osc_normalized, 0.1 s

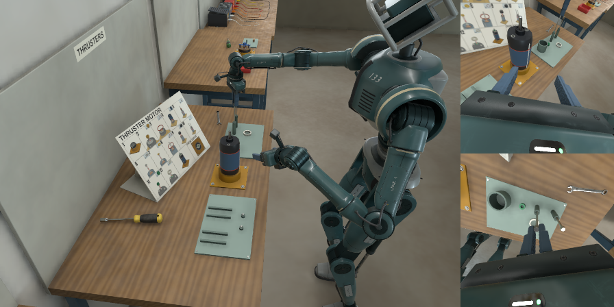R 587 -353 184, 0 0 -100, 46 -89 0, 9. L 445 77 215, 44 -75 -50, -87 -50 -1, 75. Base. Camera 489 1115 990, 7 -80 -60, -100 -8 0

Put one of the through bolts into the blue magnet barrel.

[0.003, 0.019, 0.095, -0.001, -0.001, 0.026, 1.00, 0.000, 0.000, 0.000, 0.000, 0.000, 0.000, -0.37, 0.000, 0.000, 0.000]
